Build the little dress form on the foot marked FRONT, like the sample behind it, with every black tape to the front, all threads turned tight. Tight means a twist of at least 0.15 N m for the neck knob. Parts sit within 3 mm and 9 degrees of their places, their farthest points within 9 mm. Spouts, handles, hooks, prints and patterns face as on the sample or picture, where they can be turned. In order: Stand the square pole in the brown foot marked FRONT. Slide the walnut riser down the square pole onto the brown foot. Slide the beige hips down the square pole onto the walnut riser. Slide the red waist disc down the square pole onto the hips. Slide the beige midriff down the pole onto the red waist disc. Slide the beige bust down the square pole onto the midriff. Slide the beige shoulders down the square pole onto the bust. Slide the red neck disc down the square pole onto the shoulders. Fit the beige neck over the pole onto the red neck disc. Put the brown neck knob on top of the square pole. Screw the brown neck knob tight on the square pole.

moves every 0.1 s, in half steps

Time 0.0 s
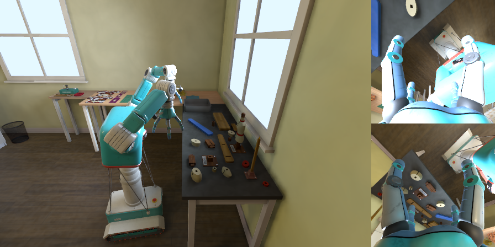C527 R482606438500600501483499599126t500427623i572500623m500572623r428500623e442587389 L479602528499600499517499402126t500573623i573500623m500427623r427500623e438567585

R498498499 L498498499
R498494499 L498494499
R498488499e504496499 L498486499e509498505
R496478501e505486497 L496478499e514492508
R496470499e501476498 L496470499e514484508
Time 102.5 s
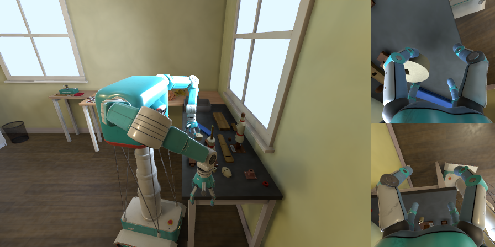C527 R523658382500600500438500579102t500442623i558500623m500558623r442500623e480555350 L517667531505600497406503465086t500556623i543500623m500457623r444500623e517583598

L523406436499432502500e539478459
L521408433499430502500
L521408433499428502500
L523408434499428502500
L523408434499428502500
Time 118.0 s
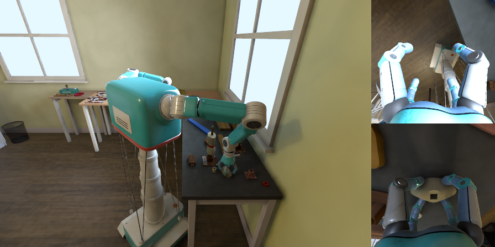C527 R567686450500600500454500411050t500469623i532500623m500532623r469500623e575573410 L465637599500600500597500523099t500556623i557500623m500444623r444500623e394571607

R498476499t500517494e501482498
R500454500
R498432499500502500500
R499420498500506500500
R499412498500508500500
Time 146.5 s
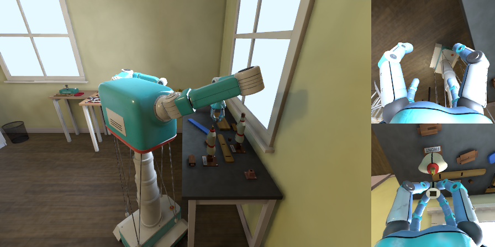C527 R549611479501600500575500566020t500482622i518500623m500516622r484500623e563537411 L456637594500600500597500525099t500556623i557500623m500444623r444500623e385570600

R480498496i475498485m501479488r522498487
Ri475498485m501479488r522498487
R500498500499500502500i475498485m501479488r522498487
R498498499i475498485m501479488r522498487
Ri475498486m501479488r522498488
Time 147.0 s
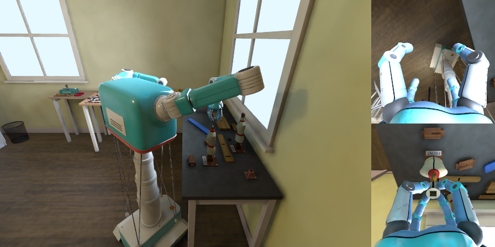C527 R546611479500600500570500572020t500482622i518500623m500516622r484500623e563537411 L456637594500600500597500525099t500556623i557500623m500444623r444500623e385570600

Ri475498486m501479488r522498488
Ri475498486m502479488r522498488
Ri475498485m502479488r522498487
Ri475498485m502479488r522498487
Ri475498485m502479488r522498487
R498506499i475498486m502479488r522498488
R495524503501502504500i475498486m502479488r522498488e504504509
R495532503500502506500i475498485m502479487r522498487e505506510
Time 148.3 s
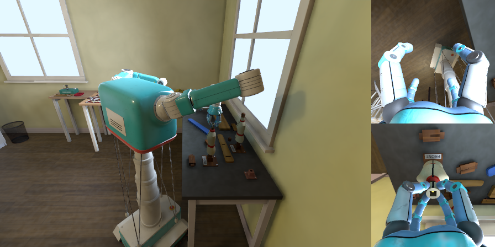C527 R545620479496600500570502571020t500482622i518500623m500516622r484500623e565540414 L456637594500600500597500525099t500556623i557500623m500444623r444500623e385570600

R498520499i475497485m502479487r522497487
R501522498i475497485m502479487r522497487
R499518498i475497485m502479487r522497487
Ri475497486m502479488r522497488
R498500499t500517491i475497486m502479488r522497488
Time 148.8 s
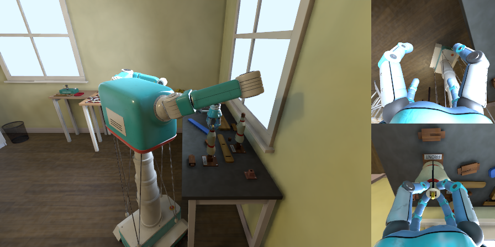C527 R545625479496600500570502571020t500482622i518500623m500516622r484500623e566542415 L456637594500600500597500525099t500556623i557500623m500444623r444500623e385570600

Ri475497486m502479488r522497488
Ri475497486m502479488r522497488
Ri475497486m502479488r522497488
Ri475497486m502479488r522497488
Ri475497486m502480488r522497488
Ri475497486m502480488r522497488
R501498498t500509496i487498494m501489495r512498495
R501496498t500499500i499500500m500499500r501500500
Rt500498500i501500500m500501500r499500500
Rt500497500i502500500m500502500r497500500
Rt500497499i503500499m500503499r497500499
Rt500497500i503500500m500503500r497500500
Rt500499500i503500500m500504500r497500500
Rt500499500m500504500r496500500
Rm500503500
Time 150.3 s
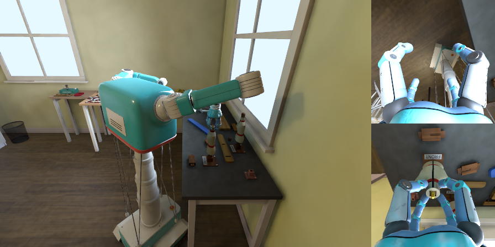C527 R545625479496600500570502571032t500477623i523500623m500522623r478500623e566542415 L456637594500600500597500525099t500556623i557500623m500444623r444500623e385570600

hold
Rt500499501
R498484499r499500500 L484498504500498500500t500493500i491500500m500509500r509500500
R498458499 L457500513500492500500t500489500i487500500m500513500r512500500
R507438504 L427500521500486500500i487500500m500513500r512500500
R525434515501500498500 L407500525500482500500t500493500i487500500m500512500r512500500
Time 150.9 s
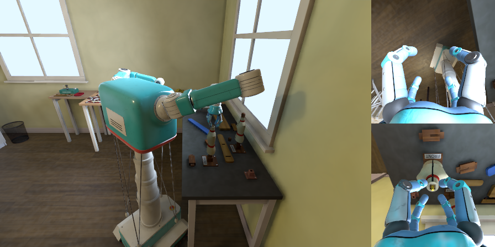C527 R546619479496600500570502571034t500476623i524500623m500523623r476500623e565539413 L450637596500600500596500529083t500548623i548500623m500453623r452500623e377569599

R549450526e494484513 L398502529500482500500t500496500i488500500m500512500r512500500
R568476538499500496500e501490527 L398504531500482500500t500496500i488500500m500512500r512500500
R570492539 L398504531500480500500t500493500i488500500m500512500r512500500
R558498531499500496500 L398502529500480500500t500488500i488500500m500512500r512500500
R536498519 L398502529500480500500t500488500i495500500m500505500r505500500
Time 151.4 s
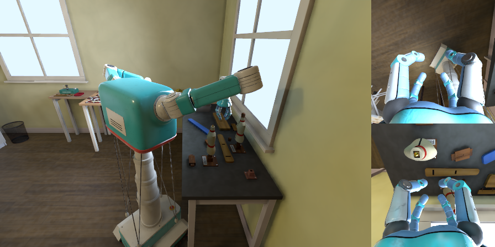C527 R562611488499600500570501571034t500476623i524500623m500523623r476500623e565538419 L421639605500600500588500547054t500538623i529500623m500471623r470500623e354560589

R514498508 L398502529500482500500t500488500i495500500m500505500r505500500
L396502530500482500500t500497499i494500499m500506499r506500499
L398502531500480500500t500490496i482500493m500518493r519500493
L398502529500480500500t500498499i498500499m500502499r503500499
L400502530500480500500t500489497i490500495m500511495r511500495
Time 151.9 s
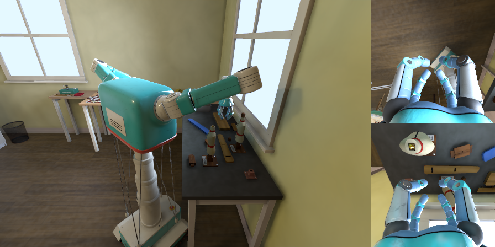C527 R564611490500600500570500571034t500476623i524500623m500523623r476500623e565538420 L393640613500600500579499562026t500524621i516500620m500484620r484500620e342550577

L409502528500482500500t500502502i508500503m500492503r492500503
L427502521500486500500t500499500i498500500m500501500r501500500
L452500513500492500500t500503503i508500504m500491504r491500504
L477500506t500501501r494500502
hold
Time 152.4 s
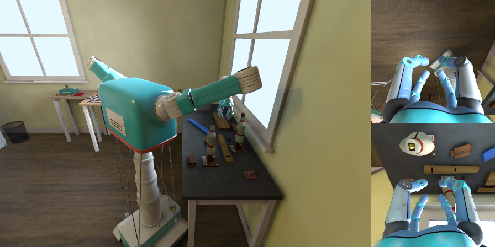C527 R564611490500600500570500571034t500476623i524500623m500523623r476500623e565538420 L377640618500600501571499570032t500523623i521500622m500478623r478500623e339546572

L501498498
Lm500499500
hold
B500500499
B500500490
B501500474
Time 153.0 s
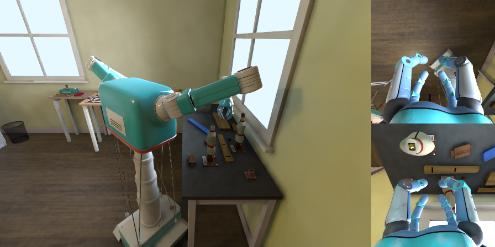C527 R564611489500600500571500571034t500476623i524500623m500523623r476500623e565538419 L378640619500600501572499569035t500524623i524500623m500476623r476500623e339546573

R501498496 L502498499 B501500456
R501498496 B501499443
L504498501 B501497436
B502496436
R500498500 B502494443
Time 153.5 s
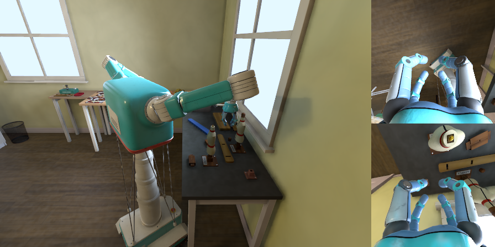C527 R565611468500600500582500557034t500476623i524500623m500523623r476500623e553538396 L405640628501600501583499556035t500524623i524500623m500476623r476500623e362546592

B501493457
L498498499 B500491476
B500490491
R498496501 L494498498 B498489495
L494496498 B496489490
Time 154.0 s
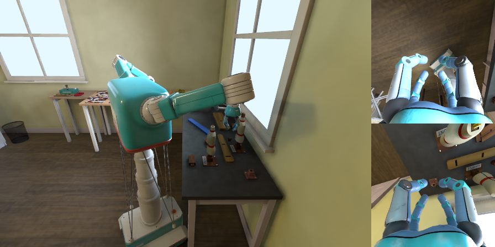C527 R565612455500600500588500548034t500476623i524500623m500523623r476500623e546538388 L424641632500600500589500546035t500524623i524500623m500476623r476500623e373546599

B495489480
L501498498 B494489470
R501498498 L502498499 B493488462
B491488454
R499498498 L502498501 B490487446
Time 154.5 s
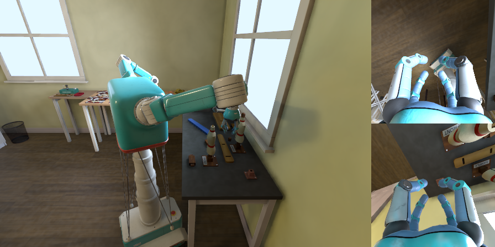C527 R561611444500600500592500540034t500476623i524500623m500523623r476500623e537538378 L435640632501600500592499539035t500524623i524500623m500476623r476500623e382546604

B489486437
B489485430
B488484423
R501498498 L502498499 B487482417
B486481412
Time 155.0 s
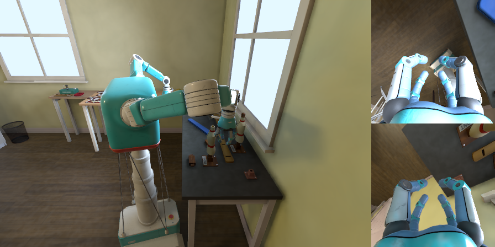C527 R549611419500600500598500521034t500476623i524500623m500523623r476500623e512538360 L464640629501600500598499519035t500524623i524500623m500476623r476500623e406546612

B485479405
R501498498500502500500 B485477400
B484476395
L502498499 B484474393
R498498501 L500498500 B484472390
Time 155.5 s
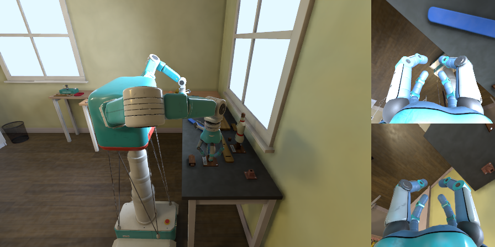C527 R526611391500600500600500493034t500476623i524500623m500523623r476500623e474538344 L500640616501600500600499492035t500524623i524500623m500476623r476500623e440546616

B484470386
B485468384
B487466384
B489464386
R500498500 B491463388
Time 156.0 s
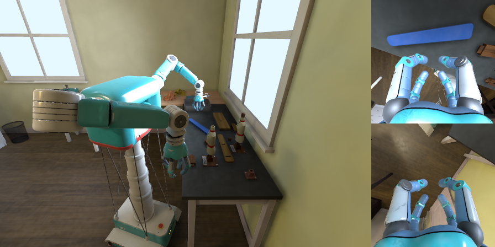C527 R491611368500600500593500463034t500476623i524500623m500523623r476500623e428538339 L535640591501600500593499463035t500524623i524500623m500476623r476500623e478546608

L500498500 B493461390
B494460392
B494459396
B495457406
B495455416
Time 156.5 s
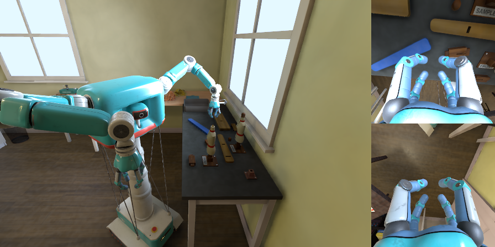C527 R455611355500600500578500438034t500476623i524500623m500523623r476500623e386538346 L562640555501600500578499437035t500524623i524500623m500476623r476500623e513546589

L500498500 B496454424
R502498499 L499498502 B496452433
B496451439
L499498502 B496449450
L499498502 B497448456
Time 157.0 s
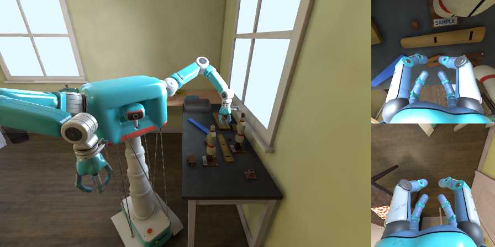C527 R430611352500600500564500423034t500476623i524500623m500523623r476500623e360538358 L575640527501600500563499422035t500524623i524500623m500476623r476500623e533546569

B497447460
R501500498 L498498499 B498446473
R506500500500498500500 B498445485
B499445492
R499496502
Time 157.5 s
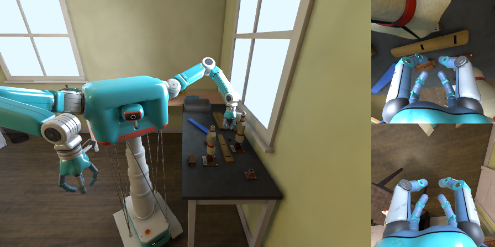C527 R418611352500600500556500417034t500476623i524500623m500523623r476500623e349538365 L580641511501600500555499417035t500524623i524500623m500476623r476500623e542546558

L495496503
hold
hold
hold
hold
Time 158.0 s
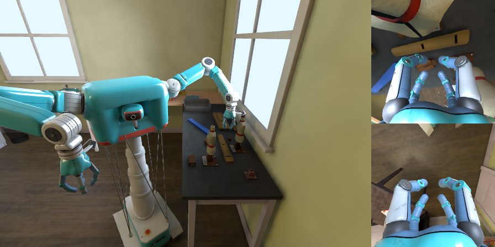C527 R419611352500600500557500418034t500476623i524500623m500523623r476500623e350538364 L579641513500600500556499417035t500524623i524500623m500476623r476500623e541545559

hold
hold
L488510519500496500500 B500500500
L478524541500490500500
L476540562500484500500
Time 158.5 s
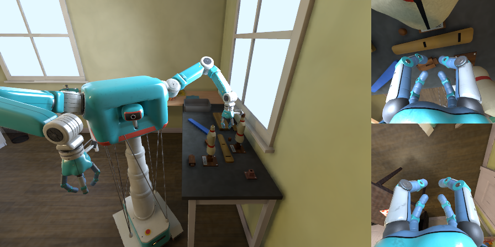C527 R421611352500600500558500419034t500476623i524500623m500523623r476500623e351538363 L577642516501600499557499418035t500524623i524500623m500476623r476500623e539544561

R499496504 L488558571499478504500
L512566568498478506500
L531564559499478504500
L542562549499480502500
L549562545500482500500
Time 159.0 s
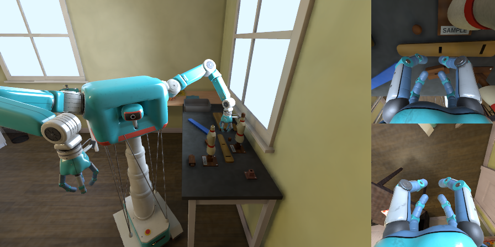C527 R419611352500600500557500418034t500476623i524500623m500523623r476500623e350538364 L581659533500600500572500431035t500524623i524500623m500476623r476500623e543550559

L554562545500482500500
R501498502 L552558544500482500500
L542546535500486500500
L530534525500490500500
L517516513
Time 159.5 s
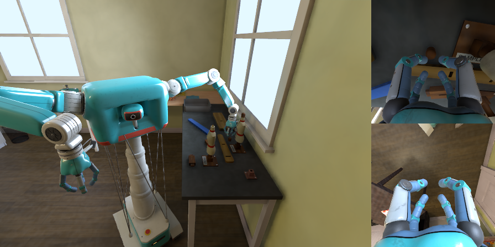C527 R419611352500600500557500418034t500476623i524500623m500523623r476500623e350539364 L593673543500600500581500442035t500524623i524500623m500476623r476500623e549564555

L505502505501498498500
hold
hold
L500498500
hold
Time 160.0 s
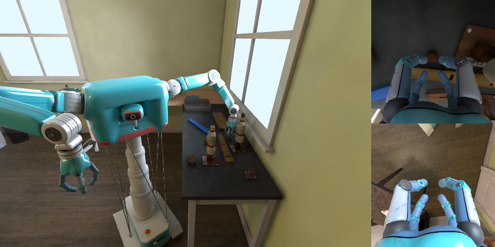C527 R419611352500600500557500418034t500476623i524500623m500523623r476500623e350539364 L594674543500600500582500442035t500524623i524500623m500476623r476500623e550564554

hold
L501522502
L503546505
L501554504
L501546502
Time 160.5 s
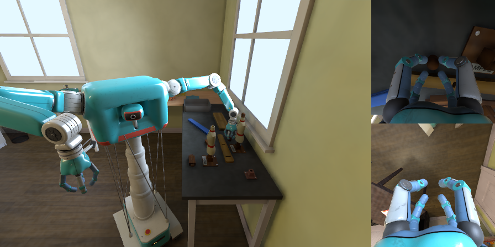C527 R419611352500600500557500418034t500476623i524500623m500523623r476500623e350539364 L595682544500600500582500442035t500524623i524500623m500476623r476500623e551571553

L499526502
hold
hold
hold
hold
